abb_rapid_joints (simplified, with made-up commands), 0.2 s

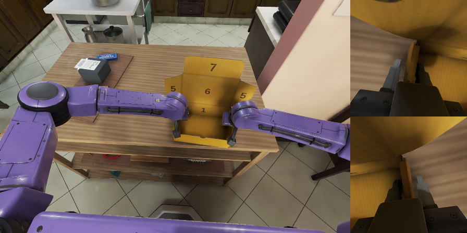R joints 81 57 78 116 -107 -79 98, 519 -209 848, 44 -4 -90, -9 -100 0, 34. L joints 89 22 71 98 -99 -77 104, 540 18 848, 43 -4 -90, -9 -100 0, 34. Torso joints 746. Base. Head 3 55. Camera 122 4 1451, 57 3 -82, 6 -100 0
T_ROB_R: MoveAbsJ [81.1,56.6,78.4,116.3,-106.8,-78.7,97.7], v10, fine, tool0;
T_ROB_R: g_MoveTo 34.4;
T_ROB_L: MoveAbsJ [89.0,21.7,71.0,97.7,-99.2,-76.6,103.6], v10, fine, tool0;
T_ROB_L: g_MoveTo 33.8;
Set_torso [746.4];
Set_base [0.0,0.0,0.0];
Set_head [3.4,55.2];

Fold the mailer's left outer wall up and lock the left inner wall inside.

T_ROB_R: MoveAbsJ [81.0,56.7,78.3,116.8,-108.3,-78.9,98.7], v20, fine, tool0;
T_ROB_L: MoveAbsJ [88.9,21.7,70.8,98.2,-101.0,-76.7,105.0], v20, fine, tool0;
Set_torso [747.7];
Set_base [0.1,0.0,0.0];
